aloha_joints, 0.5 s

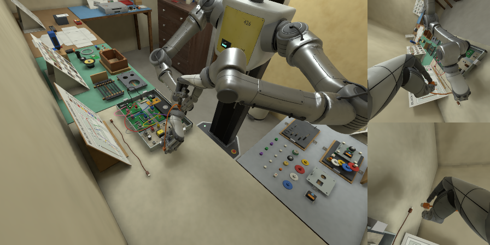R joints 51 17 -78 90 0 -48 8, 654 138 111, 73 -10 -68, 13 99 0, 15, tips 15 29 134, 16 73 135, 7 47 80, -11 44 72. L joints 62 67 -52 105 -79 54 123, 587 150 345, 42 -4 -90, 8 100 0, 0, tips 17 -39 134, 19 -62 135, 7 -49 67, -12 -47 60. Torso joints 820. Base. Camera 896 491 760, -47 -48 -74, -77 63 7
[1.082, 1.172, -0.914, 1.840, -1.379, 0.941, 2.143, 0.00, 0.017, -0.039, 0.134, 0.019, -0.062, 0.135, 0.007, -0.049, 0.067, -0.012, -0.047, 0.060, 0.897, 0.291, -1.360, 1.564, 0.008, -0.840, 0.135, 0.14, 0.015, 0.029, 0.134, 0.016, 0.073, 0.135, 0.007, 0.047, 0.080, -0.011, 0.044, 0.072, 0.820, 0.000, 0.000, 0.000]

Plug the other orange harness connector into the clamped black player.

[1.082, 1.171, -0.914, 1.839, -1.379, 0.941, 2.143, 0.00, 0.023, -0.056, 0.128, 0.021, -0.045, 0.128, 0.007, -0.049, 0.067, -0.012, -0.047, 0.060, 0.897, 0.291, -1.360, 1.564, 0.007, -0.840, 0.134, 0.03, 0.017, 0.037, 0.134, 0.017, 0.064, 0.136, 0.007, 0.047, 0.080, -0.011, 0.044, 0.072, 0.820, 0.000, 0.000, 0.000]
